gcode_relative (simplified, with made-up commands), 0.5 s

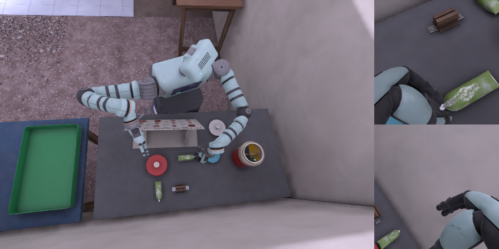R 419 -344 314, 34 0 -94, 94 0 34, 81, tips 13 -10 103, 18 89 104, 3 90 105. L 527 -77 53, -54 -28 -79, -84 25 49, 7, tips 13 -25 105, 13 -53 106, 5 -36 63. Base. Camera 629 -301 1172, -26 21 -94, 38 92 10

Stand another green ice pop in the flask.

T1 G91 G1 X0.4 Y0.4 Z0.0
T2 G91 G1 X4.0 Y-0.6 Z-33.6 A0.0 B0.0 C0.0 S6.9
